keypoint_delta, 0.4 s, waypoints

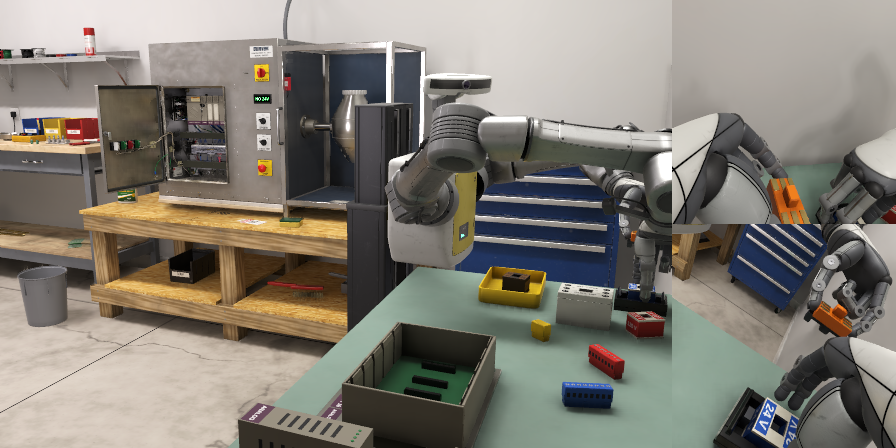R 548 356 1044, -2 100 2, 44 -1 90, 53, tips 13 17 134, 26 85 135, 7 86 135, -11 44 71. L 605 287 1164, -37 62 -69, -88 1 47, 29, tips 14 -19 134, 17 -82 135, 7 -48 68, -11 -47 60. Base. Camera 1218, 0 22 98, 100 1 0

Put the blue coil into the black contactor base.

R481435492492500483508500515t498489500i500510500m500509500r500500501 L497499494512500493486500507t503477495i502523495m500500500r500500500 B500500500
